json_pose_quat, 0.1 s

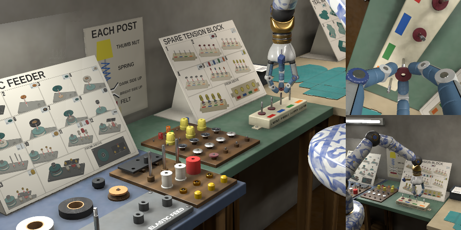R 420 -372 89, -1 0 -100, 97 -26 -1, 20, tips 0 -19 147, 15 8 147, -16 9 147. Base. Camera -34 1266 582, 44 -84 -32, -89 -45 -4
{"arm": {"position": [0.420, -0.372, 0.089], "rotation": [0.004, -0.792, -0.610, 0.004], "gripper": 0.020, "thumb": [0.000, -0.019, 0.147], "index": [0.015, 0.008, 0.147], "middle": [-0.016, 0.009, 0.147]}, "base": [0.000, 0.000, 0.000]}

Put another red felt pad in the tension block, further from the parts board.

{"arm": {"position": [0.420, -0.372, 0.082], "rotation": [0.003, -0.792, -0.610, 0.003], "gripper": 0.005, "thumb": [0.000, -0.014, 0.145], "index": [0.009, 0.005, 0.144], "middle": [-0.009, 0.005, 0.144]}}
